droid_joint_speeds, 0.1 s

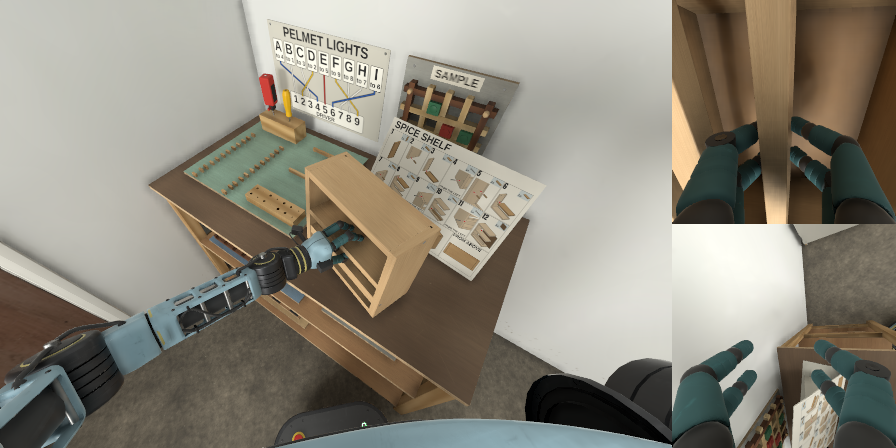R joints 117 113 -88 101 -113 101 33, 304 -670 400, 20 -35 -91, -57 72 -40, 62, tips 19 -39 131, 19 39 131, -19 39 131, -19 -39 131. L joints 40 23 -77 82 -17 8 -118, 496 -124 161, 38 -90 -19, 9 -16 98, 10, tips 19 11 129, 19 -15 131, -19 -15 131, -19 12 130. Torso joints 807. Base. Head -10 52. Camera 131 -17 700, 60 -11 -79, -17 -98 0

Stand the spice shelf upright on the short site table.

[0.00, 0.00, 0.00, 0.00, 0.00, 0.00, 0.00, 0.44, 0.000, 0.000, 0.000, 0.000, 0.000, 0.000, 0.000, 0.000, 0.000, 0.000, 0.000, 0.000, 0.00, 0.00, -0.01, -0.01, 0.08, 0.00, -0.07, 1.00, 0.000, 0.000, 0.000, 0.000, 0.000, 0.000, 0.000, 0.000, 0.000, 0.000, 0.000, 0.000, 0.001, 0.000, 0.000, 0.00, 0.00, 0.00]
